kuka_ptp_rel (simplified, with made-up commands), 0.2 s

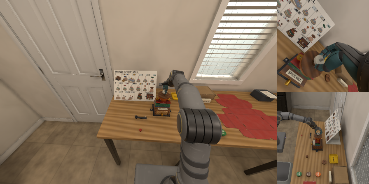R joints -13 19 -20 82 12 43 -10, 592 -5 225, 0 -1 -100, 100 0 0, 28, tips 13 17 105, 20 57 105, 5 57 105. Torso joints 538. Base. Camera 25 164 662, 78 5 -63, 6 -100 0

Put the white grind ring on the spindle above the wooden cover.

PTP_REL {A1 0.06, A2 0.09, A3 0.12, A4 0.85, A5 0.15, A6 -0.93, A7 -0.19}
GRIP(13.3)
